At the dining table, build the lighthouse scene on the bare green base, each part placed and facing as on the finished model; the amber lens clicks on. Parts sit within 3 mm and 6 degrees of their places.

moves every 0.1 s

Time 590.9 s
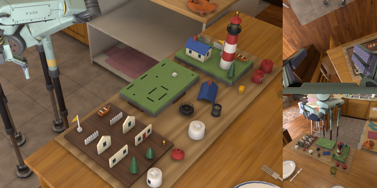C542 R390688470500600500590500544120e450653532

hold
R500497500
R500490500e500491500
R500482500e500482500
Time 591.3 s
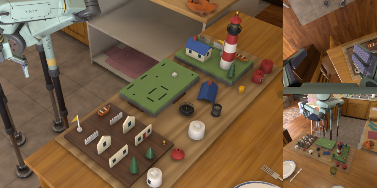C542 R390685470500600500590500544120e450652532

R500478500e500477500
R500481500e501479500
R500487500e501485500
R500495500
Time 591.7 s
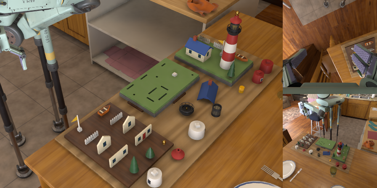C542 R389678470500600500590500544120e450643531

hold
hold
hold
R510499496500495500495
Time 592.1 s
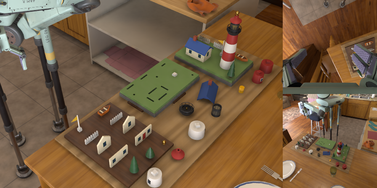C542 R390678470500600500589500545120e450643531

R521501492500489500484
R535508486500481500500
R545516482500474500476
R551522479500469500500e504504517
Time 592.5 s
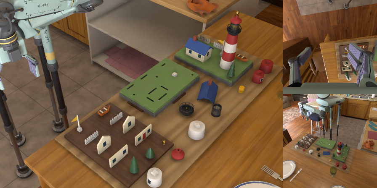C542 R405682464499600500573500569096e452645536

R552524479500468500479e503503514
R554525479499468499500e504505509
R553526479499468499480e509518499
R552526478499468499500e510522495
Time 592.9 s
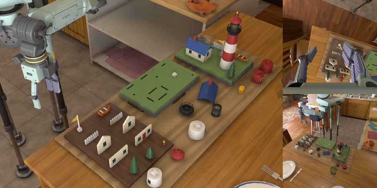C542 R427693456499600500534500594070e454649539

R552527478500468499481
R552526478499468499500
R552526479499468499480
R553526478499468499500
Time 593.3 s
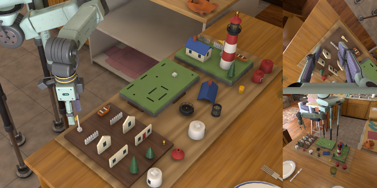C542 R445702448499600500496500600048e457655536

R554527478500467499483
R553527478499467499500
R551528478499468499482
R549530479499469499500
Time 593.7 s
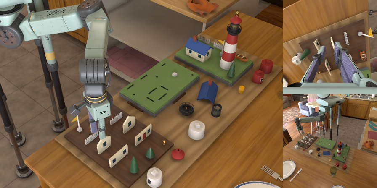C542 R469715438499600501447499585023e457660529

R544531481500471499496
R532528486500478499500
R519522491499485499500
R508513495
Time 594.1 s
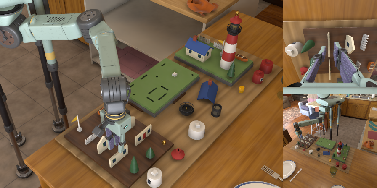C542 R481725434499600501425499567021e457667520

R502504498499498499500
hold
hold
R500500500500500500500
hold
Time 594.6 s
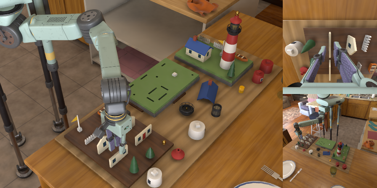C542 R481726433500600500425500566021e457667520

R500505500
R499513499
R499519499
R500521500
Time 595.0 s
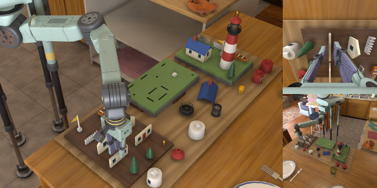C542 R481730433500600500425500566021e458669520

R500516500
R500508500
R500502500
hold
R500500500500500500478
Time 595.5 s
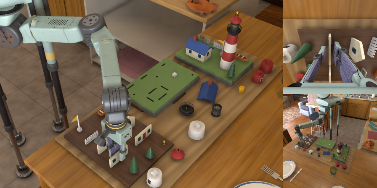C542 R481734433500600500425500566021e458671520

hold
hold
hold
hold
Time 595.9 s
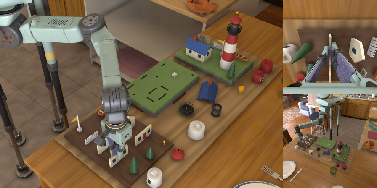C542 R481734433500600500425500566006e458671520

hold
hold
hold
hold
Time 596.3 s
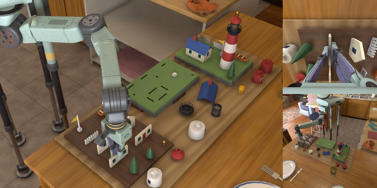C542 R481734433500600500425500566005e458671520

hold
R500492500
R501483501
R504471507
R508465515
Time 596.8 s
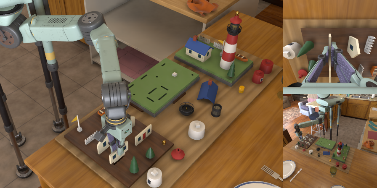C542 R482728434500600500425500566005e458668521

R514460528
R520459538
R526470549
R529485554
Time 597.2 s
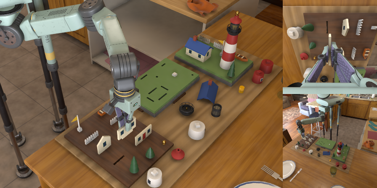C542 R489713448501600500425501566005e458661533

R531500557
R530509556
R530514556
R531515556
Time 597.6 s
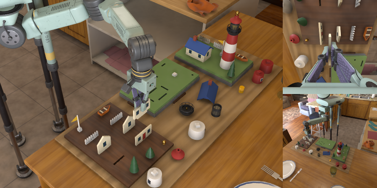C542 R500714469500600500425500566005e460662551

R531514558
R530514556
R529515555
R529516553
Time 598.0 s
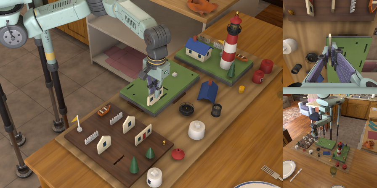C542 R514721495500600500425500566005e459665566

R522514541
R515512527
R507507512
hold
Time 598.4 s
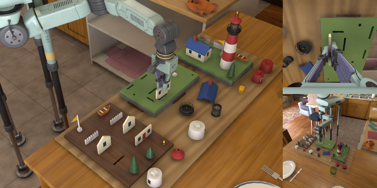C542 R521726507500600500425500566005e458668572

hold
hold
R499500500
R499502500
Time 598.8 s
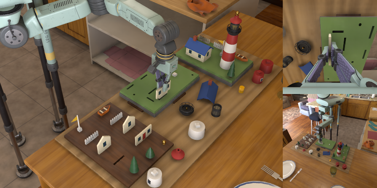C542 R521726507500600500425500566005e458668572

R499504500500499500500
R499505500
R500505500
R500505500
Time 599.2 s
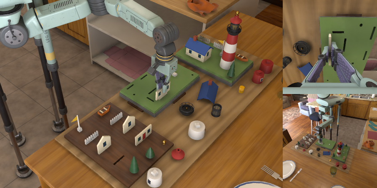C542 R521728507500600500425500566005e458669573

R500505500
R500505500
R500504500
hold
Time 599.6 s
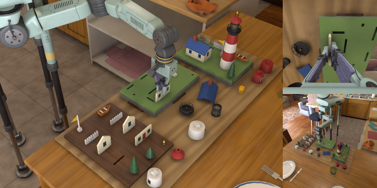C542 R521730507500600500425500566005e458670573

hold
R500500500
hold
R500500500500500500511
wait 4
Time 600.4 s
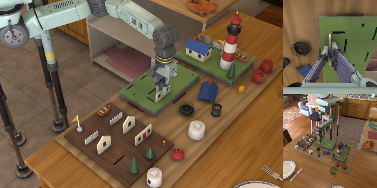C542 R521730507500600500425500566009e458670573

hold
hold
hold
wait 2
R500488500
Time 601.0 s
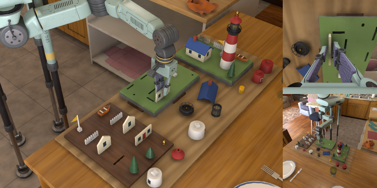C542 R521730507500600500425500566017e458670573

R499476498
R496471490
R492478479500500500503
R487486464500500500503
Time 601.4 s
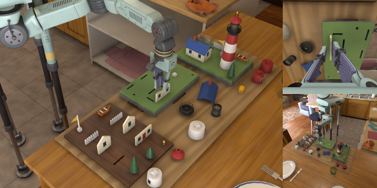C542 R519720503500600500425500566017e458666570

R483493453
R480500447
R481505447500500500504
R480509447
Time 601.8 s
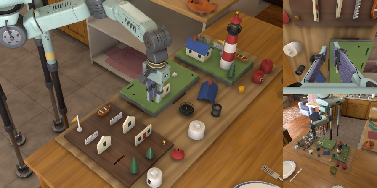C542 R512719483500600500425500566017e460665557

R481510448500500500505
R481511450
R483511454
R487511465499501500500
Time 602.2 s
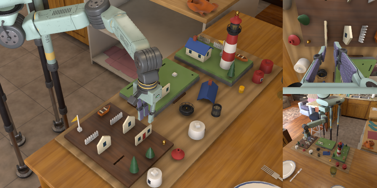C542 R504723463500600501425499566022e461667542

R492509476
R497505490
hold
R500500500
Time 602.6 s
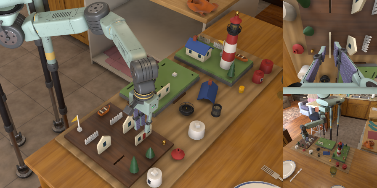C542 R502726457500600500425500566022e461668537

hold
R500501500
R500508501
R500516501
R500521501
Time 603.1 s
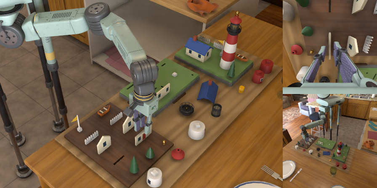C542 R502729457500600500425500566022e461670538

R500520500
R500512500
hold
hold
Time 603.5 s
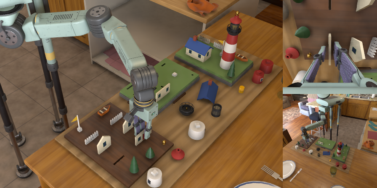C542 R502734457500600500425500566022e462672538

R500499500500500500478
hold
hold
hold
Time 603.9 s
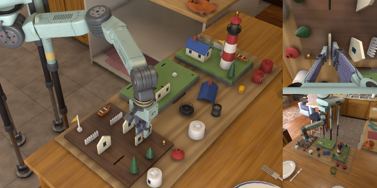C542 R502734457500600500425500566007e462672538

hold
hold
hold
hold
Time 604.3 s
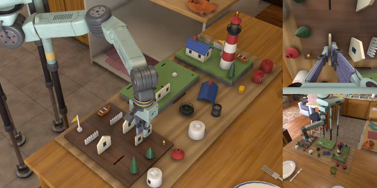C542 R502734457500600500425500566005e462672538

hold
hold
R500492500
R500483501
R501474508
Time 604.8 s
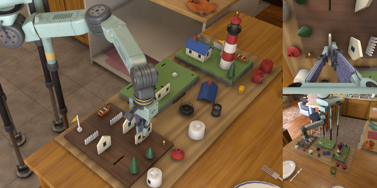C542 R502731457500600500425500566005e462671538

R503471518
R505468533
R507468544
R508474551
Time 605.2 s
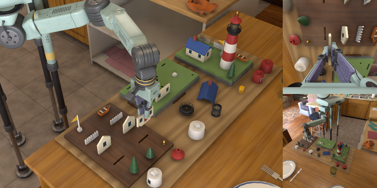C542 R504719469500600500425501566005e461664548

R509480555
R509486558
R509490559
R509499558e488495543
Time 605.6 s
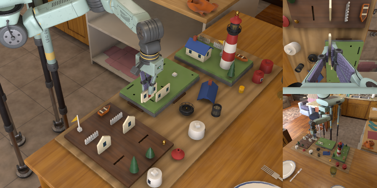C542 R507712491500600499425501566005e457661567

R509508557
R508520549
R506530541
R504530526
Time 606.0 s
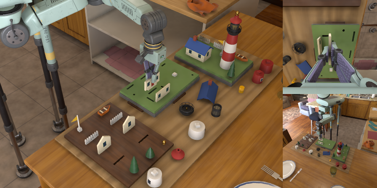C542 R510719512500600500425500566005e453663582

R503524515
R501513506
hold
hold
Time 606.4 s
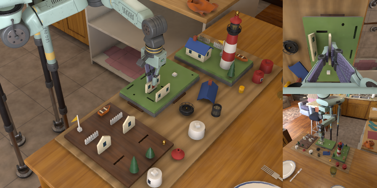C542 R511726516500600500425500566005e453666585

hold
R500501500
R500502500
R500504500
R500505500
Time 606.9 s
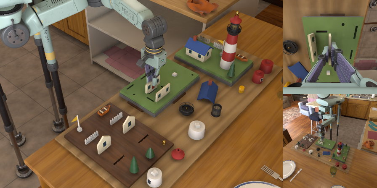C542 R511726516500600500425500566005e453667585

R500505500
R500505500
R500505500
R500505500
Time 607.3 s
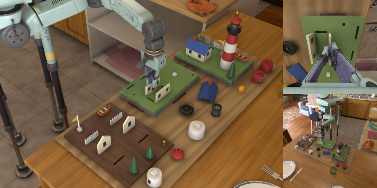C542 R511729516500600500425500566005e453668586

R500504500
hold
hold
hold
R500500500500499500511
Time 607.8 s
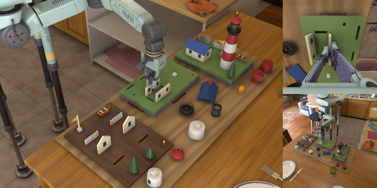C542 R511730516500600500425500566005e453668586

hold
hold
hold
hold
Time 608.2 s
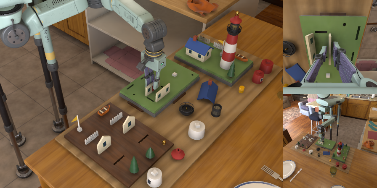C542 R511730516500600500425500566017e453668586

hold
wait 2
R500488500
R499476498
R494470487
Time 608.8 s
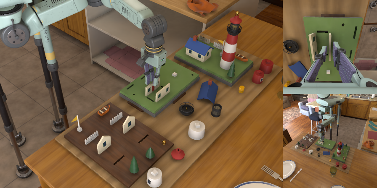C542 R511723516500600500424500566017e453666585

R487473474500500500503
R480481456
R475488446
R472496440
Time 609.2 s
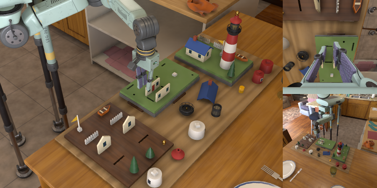C542 R502716497500600500425500566020e455661576

R472501440
R473504441
R474505444
R480506456
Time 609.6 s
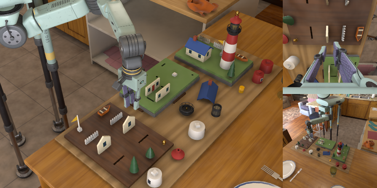C542 R491718474500600500425500566020e459660560

R487507471
R493505485
hold
hold
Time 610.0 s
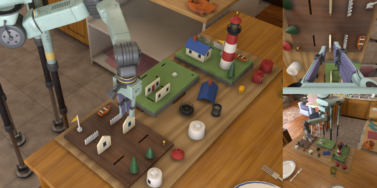C542 R489719468500600500424500566020e460661553

hold
hold
R500509500
R500517500
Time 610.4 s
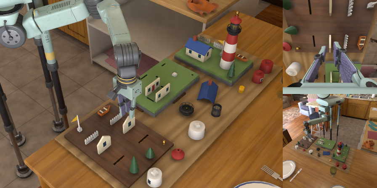C542 R489722468500600500425500566020e460662554

R500522501
R500519501
R500512500
hold
